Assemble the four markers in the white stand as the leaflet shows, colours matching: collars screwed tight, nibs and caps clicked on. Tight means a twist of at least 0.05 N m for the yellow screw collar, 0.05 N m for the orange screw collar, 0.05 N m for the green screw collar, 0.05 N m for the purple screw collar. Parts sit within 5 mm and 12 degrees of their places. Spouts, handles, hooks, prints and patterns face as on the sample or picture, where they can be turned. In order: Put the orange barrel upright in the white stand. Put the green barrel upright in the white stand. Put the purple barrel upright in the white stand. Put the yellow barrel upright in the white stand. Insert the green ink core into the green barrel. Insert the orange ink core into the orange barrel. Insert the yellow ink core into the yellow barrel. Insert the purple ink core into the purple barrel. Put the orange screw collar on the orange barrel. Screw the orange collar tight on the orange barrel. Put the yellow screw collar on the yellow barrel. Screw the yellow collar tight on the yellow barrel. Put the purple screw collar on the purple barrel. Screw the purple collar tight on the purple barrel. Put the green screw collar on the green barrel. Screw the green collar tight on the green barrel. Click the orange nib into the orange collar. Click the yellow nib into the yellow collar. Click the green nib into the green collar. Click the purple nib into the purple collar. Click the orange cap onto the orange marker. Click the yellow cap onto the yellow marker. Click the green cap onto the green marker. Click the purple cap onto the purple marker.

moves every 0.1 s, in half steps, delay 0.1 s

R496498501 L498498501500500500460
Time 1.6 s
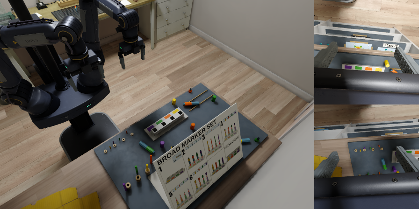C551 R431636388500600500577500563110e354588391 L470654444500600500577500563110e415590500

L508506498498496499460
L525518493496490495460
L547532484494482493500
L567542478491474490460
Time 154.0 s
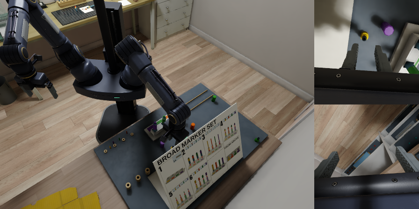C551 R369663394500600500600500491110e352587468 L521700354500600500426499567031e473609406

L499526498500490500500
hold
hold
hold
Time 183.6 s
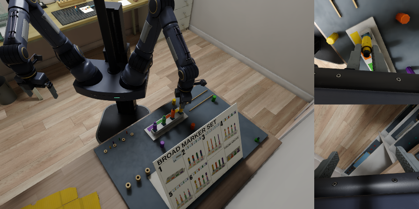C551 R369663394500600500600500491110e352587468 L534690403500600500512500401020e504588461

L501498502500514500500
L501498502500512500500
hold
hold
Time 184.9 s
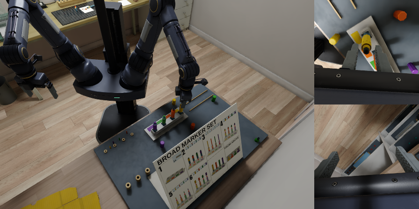C551 R369663394500600500600500491110e352587468 L534686402500600500506500400031e506588464

L576500476499446511500
L585532471495440512500
L589550470493438512500
L592552471491438511500
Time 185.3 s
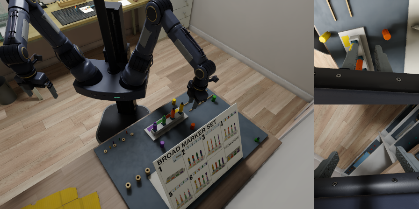C551 R369663393500600500600500491110e352587468 L551686396491600496545500411031e503592439

L592552471490438509500
L592552471488438508500e552566422
L587550470488440508500
L581544472489444505500
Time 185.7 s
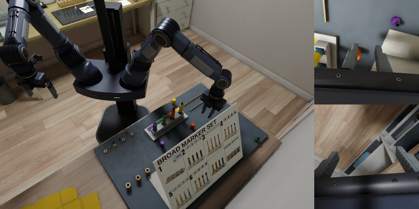C551 R370663394500600500600500491110e352587468 L570697390488598485579500439031e513606422

L563532480490456503500
L542522486492470502500
L521510494494482502500
L506502498498494499500
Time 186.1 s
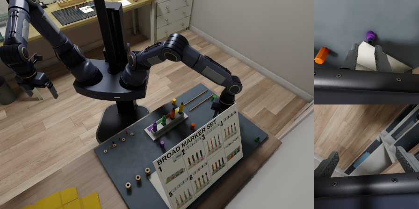C551 R370663394500600500600500491110e352587468 L582704385491597476593500464031e520613419

hold
hold
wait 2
L499496502
hold
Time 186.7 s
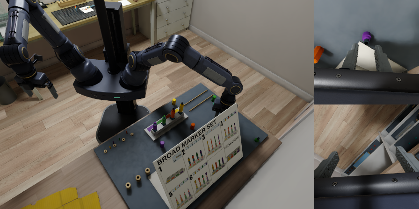C551 R370663394500600500600500491110e352587468 L583704385492597476594499465031e520613419

hold
L498496501
hold
hold
L499512502
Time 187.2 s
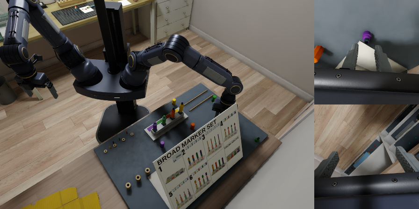C551 R370663394500600500600500491110e352587468 L583704385492597476594499465031e520613419

L499526502
L499538502
L499538502
L499532502
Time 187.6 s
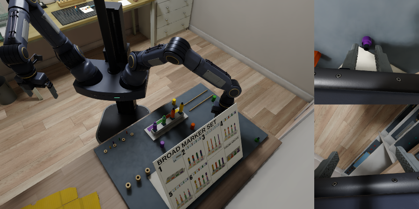C551 R370663394500600500600500491110e352587468 L583711385492597476594499465031e522616417

L496522501
L498510501
hold
hold
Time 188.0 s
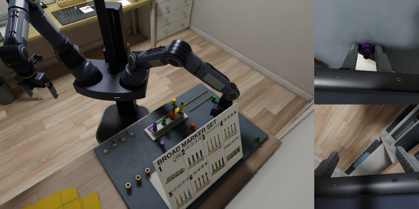C551 R370663394500600500600500491110e352587468 L583715385491597476594499465031e523617416

L499496502500500500497
hold
hold
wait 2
L499498502500500500497
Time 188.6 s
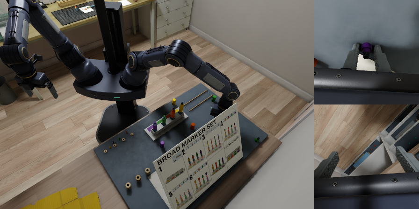C551 R370663394500600500600500491110e352587468 L583714385491597476594499465028e523617417

hold
L499498502500500500497
hold
L498498501500500500497
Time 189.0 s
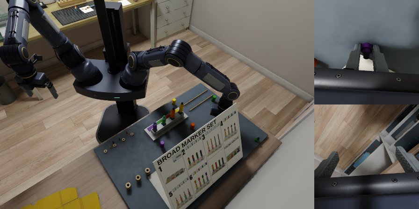C551 R370663394500600500600500491110e352587468 L583714385491597476594500465022e523617417

hold
L499498502500500500497
L499498502
hold
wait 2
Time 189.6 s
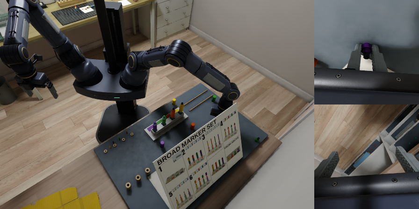C551 R370663394500600500600500491110e352587468 L583714385491597476594500465019e523618416

L496476501e489492499
L490452501
L470430496
L444426495
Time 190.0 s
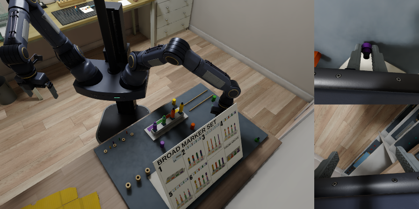C551 R370663394500600500600500491110e352587468 L580706385491597476594500465019e519612418

L421440492
L403456489e433438534
L397466489500502500500e435446536
L394468487
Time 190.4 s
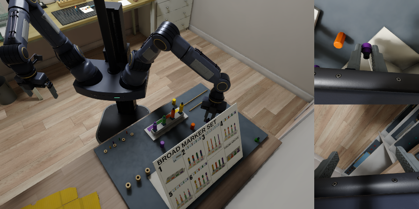C551 R370663394500600500600500491110e352587468 L562696382492597476594499465019e506600426

L392466488
L395466489
L397468489e458466556
L394468487e462472555
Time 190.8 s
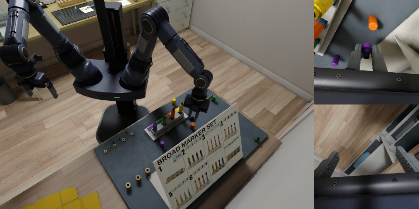C551 R370663394500600500600500491110e352587468 L540690380492597476594499465019e496590438

L392468486500502500500e469476557
L394468487e476480555
L394466487501502502500e476484547
L394468487501502502500e471488538
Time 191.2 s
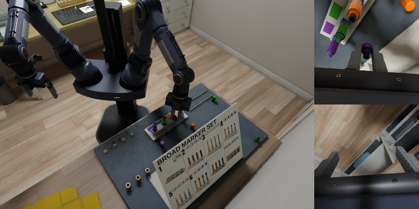C551 R369663394500600500600500491110e352587468 L518683377492597476593499464019e490586450

L397474489e464490527
L408484491
L440506495
L472524498
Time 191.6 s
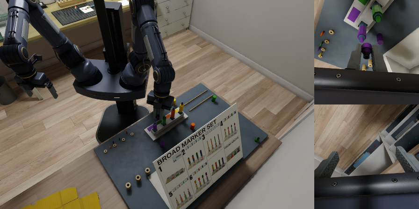C551 R369663394500600500600500491110e352587468 L500680375491597476593499463019e483585453

L494522500
L499508502
hold
hold
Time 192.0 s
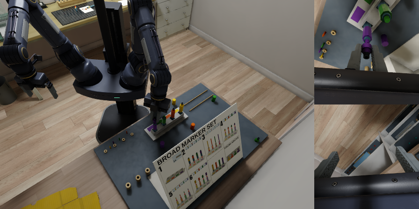C551 R369663394500600500600500491110e352587468 L499684375491597476593500463019e483585452

hold
L500502500
L499506498
L499508498
L498508501
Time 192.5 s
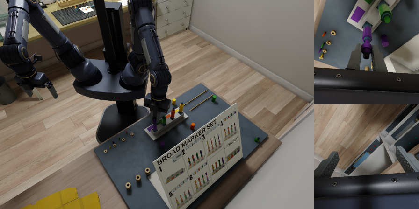C551 R369663394500600500600500491110e352587468 L499684374491597476593500463019e482585450

L501506502
L501506502500502500500
L501506502
L501508502
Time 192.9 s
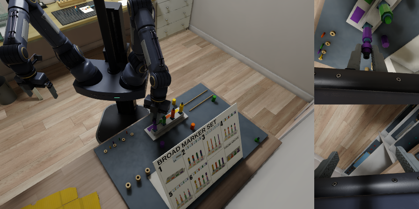C551 R369663394500600500600500491110e352587468 L499686374491597476593500463019e482585449

L499506502
L499506502
L501506502
L501504502
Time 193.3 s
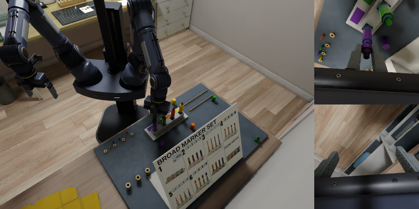C551 R369663394500600500600500491110e352587468 L499688374491597476593500463019e482586448

L499502502
L499502502
hold
L501502502
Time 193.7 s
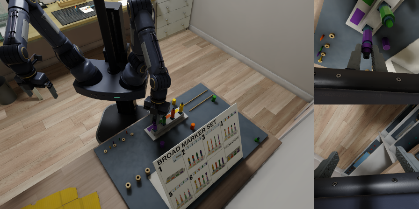C551 R369663394500600500600500491110e352587468 L499689374491597476593500463019e482586448

L501506502
L501498502
hold
hold
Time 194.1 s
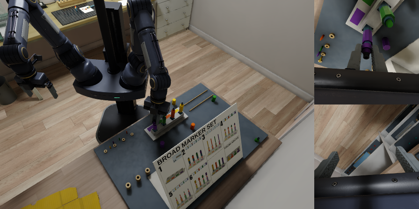C551 R369663394500600500600500491110e352587468 L499688374491597476593500463019e482586448

hold
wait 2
L501496502
L501492502
hold
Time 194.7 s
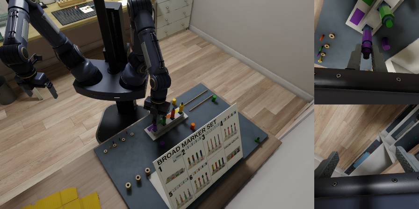C551 R369663394500600500600500491110e352587468 L499688374491597476593500463019e483585448

hold
hold
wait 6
L501500502
L501502502
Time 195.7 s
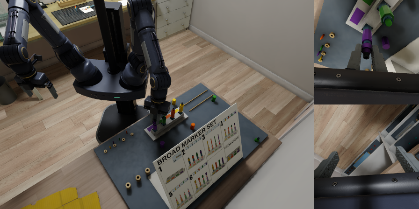C551 R369663394500600500600500491110e352587468 L499688374491597476593500463019e483585448

L501504502
L501504502
hold
L501502502
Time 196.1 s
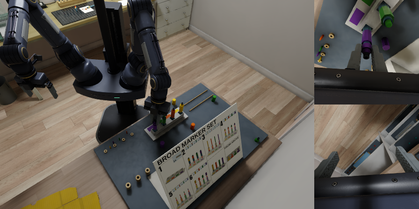C551 R369663394500600500600500491110e352587468 L499689374491597476593500463019e483586448

L501504502
L501504502
L501498502
hold
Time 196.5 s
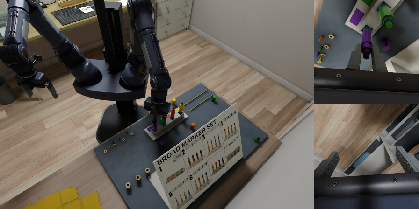C551 R369663394500600500600500491110e352587468 L499689374491597476593500463019e483586447

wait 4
L501500502500500500513
hold
hold
hold
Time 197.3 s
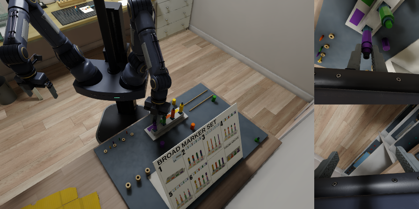C551 R369663394500600500600500491110e352587468 L499689374490597477593500463031e483586447

hold
L499498502505500496500
L499498504513500494500
L499498502517500493500
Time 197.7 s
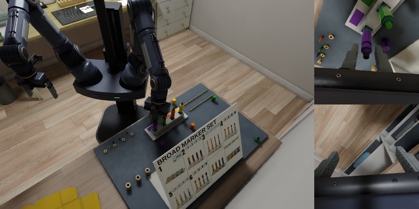C551 R369663394500600500600500491110e352587468 L499689374492597479593500462032e480586445

L501498502517498493500
L501498502517500493500
L501498502517500493500
L501500502517500493500
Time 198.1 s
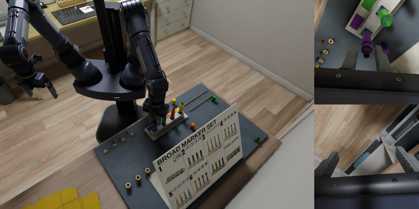C551 R369663394500600500600500491110e352587468 L499689375497600491593500463032e473588439

L501502504515500496500
L501502504510500497500
L501500502
hold
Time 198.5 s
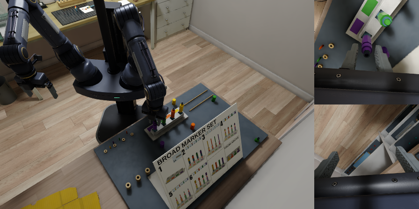C551 R369663393500600500600500491110e352587468 L499690375500600500593500463032e470590435

L501498502500500500497
hold
hold
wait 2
L499498502498500501497
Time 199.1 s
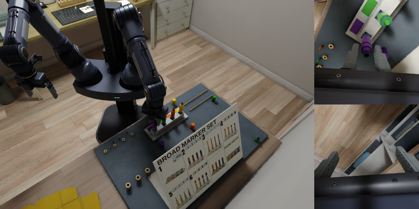C551 R369663394500600500600500491110e352587468 L499689375500600501593500463029e470590435

hold
L501498502500500500497
hold
L501500502500500500497
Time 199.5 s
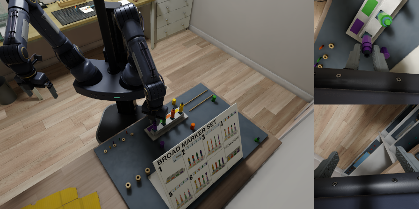C551 R369663394500600500600500491110e352587468 L499689375500600500593500463023e470590435

hold
L501498502500500500497
hold
hold
hold
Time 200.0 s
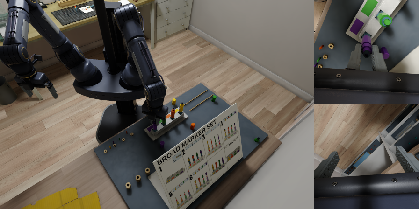C551 R369663394500600500600500491110e352587468 L499689375500600500593500463019e471590435

hold
L501500502500526500500
L501500502500554500500
L501500502498582501500e534494511
L501500502498598501500
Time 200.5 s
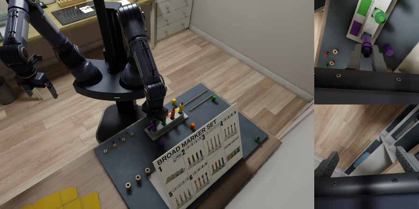C551 R369663394500600500600500491110e352587468 L499690375500600500575500434019e475589436

L499500502500606500500
L501500502500606500500
L501500502500606500500e534500509
L501500502498606501500
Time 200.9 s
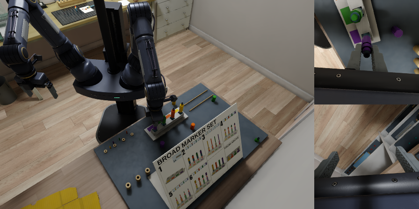C551 R369663394500600500600500491110e352587468 L499690375500600500508500400019e484588439

L501500502498606501500
L501500502500608500500
L500500500500606500500e520502503
L500500500498604501500
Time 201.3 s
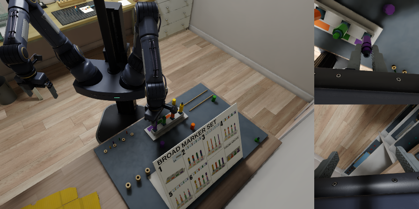C551 R369663394500600500600500491110e352587468 L499690375500600500436500423019e490589440

L501500502498590501500
L501500502500570500500
L501500502500540500500
L501500502500514500500
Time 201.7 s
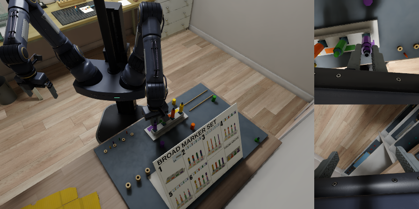C551 R369663394500600500600500491110e352587468 L499690375500600500407500464019e493589441

hold
hold
L499500502500500500510
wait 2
L501500502
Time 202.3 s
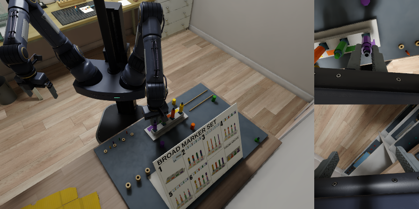C551 R369663394500600500600500491110e352587468 L499690375500600500406500465021e493589441

hold
hold
L501498502500484500500
L501496502500458500500
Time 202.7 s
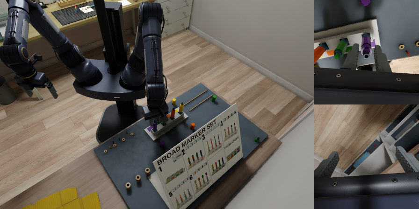C551 R369663394500600500600500491110e352587468 L499690375500600500407500464029e493589441

L499496502500426500500e481496499
L499498502499400498500
L498498501499388498500
L501498502500382500500e471498492
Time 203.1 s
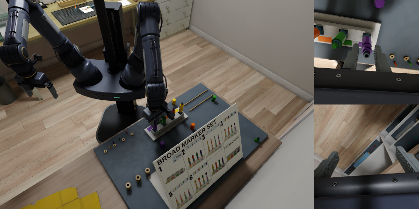C551 R369663394500600500600500491110e352587468 L499690375500600500441500419029e489589440

L501498502500382500500
L501500502500382500500
L501500502500382500500e459500489
L501498502500382500500
